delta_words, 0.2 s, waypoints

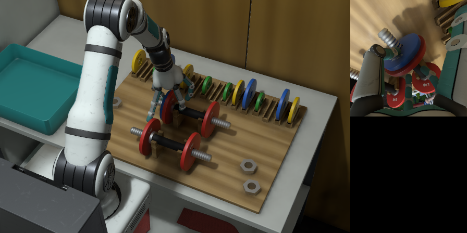R -41 1236 1238, 20 98 -4, 88 -20 -44, 65, tips 0 -42 147, 113 -37 129, 23 31 146, -23 32 146, -113 -37 129. Base. Camera 1354, -2 73 69, 100 3 0

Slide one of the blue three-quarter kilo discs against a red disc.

R left 8 up 17 away 5 tipaway 0 close 7t500510498i500500500m500501500r500500500l501500501 B500500500
